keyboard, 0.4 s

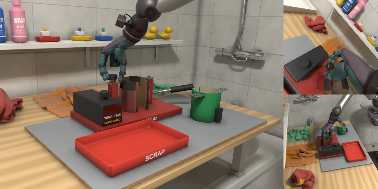R -83 171 827, 2 100 -2, -87 2 50, 36, tips 16 21 125, 24 72 125, 6 72 125, -10 40 65, -22 40 58. Camera 324, 1 26 96, 100 -4 0

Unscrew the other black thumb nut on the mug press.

> a1 r1 w1 e44 x1 little 1 0 1
